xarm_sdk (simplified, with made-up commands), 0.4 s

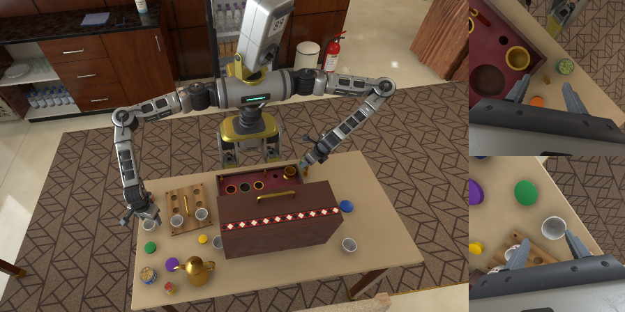R 379 -500 77, 0 0 -100, -48 -88 0, 69. L 231 228 113, -29 -18 -94, -51 86 0, 64. Base. Camera 950 -186 1105, -64 6 -77, 16 99 -5
right.set_servo_cartesian([379.0, -500.0, 77.4, -179.9, 0.1, -28.6])
right.set_gripper_position(537)
left.set_servo_cartesian([231.4, 227.6, 112.7, -179.8, -20.0, -149.4])
left.set_gripper_position(495)
base.move(0.0, 0.0, 0.0)

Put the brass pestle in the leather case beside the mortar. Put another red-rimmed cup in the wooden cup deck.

right.set_servo_cartesian([377.9, -517.5, 76.5, -179.9, 0.1, -29.7])
left.set_servo_cartesian([232.0, 231.1, 112.3, -179.8, -20.1, -150.0])
